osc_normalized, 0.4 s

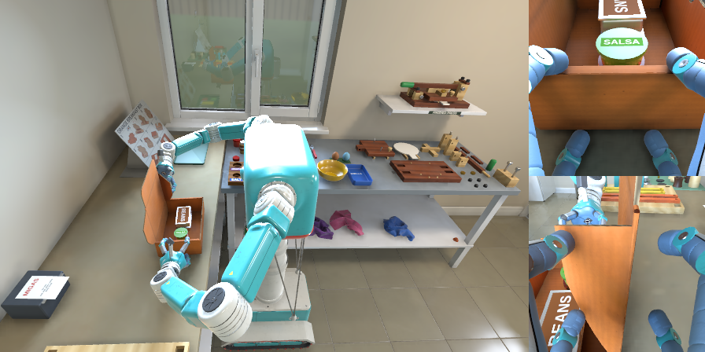R 472 -20 167, -9 98 -17, 71 -6 -70, 81, tips 0 -47 123, 47 0 123, 0 47 123, -47 0 123. L 379 204 48, 8 -93 -36, -69 -31 65, 81, tips 0 53 123, 52 0 122, 0 -41 123, -41 0 123. Base. Camera 134 895 877, -7 -81 -58, -100 5 5

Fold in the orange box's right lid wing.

[0.228, 0.161, 0.000, 0.000, 0.000, 0.000, -0.27, 0.000, 0.000, 0.000, 0.000, 0.000, 0.000, 0.000, 0.000, 0.000, 0.000, 0.000, 0.000, 0.000, 0.000, 0.000, 0.000, 0.000, 0.000, 0.13, 0.000, -0.058, -0.011, -0.094, 0.000, -0.011, 0.000, 0.081, -0.014, 0.088, 0.000, -0.013, 0.000, 0.000, 0.000]
